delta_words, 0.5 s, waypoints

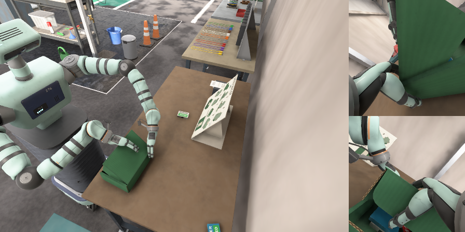R -198 778 517, 37 92 11, 86 -30 -41, 81, tips 13 -7 104, 18 88 105, 3 88 105. L -96 847 538, 1 98 -21, -5 21 98, 60, tips 13 -3 105, 18 -75 105, 4 -76 105. Base. Camera 1695, 3 72 69, 100 -4 0

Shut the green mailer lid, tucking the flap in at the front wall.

R left 1 away 1 tipaway 1 tipleft 3 close 20t500515502i499484501m500489500 L away 1 tipaway 0 close 1t500500500i501502500m500500500 B500500500
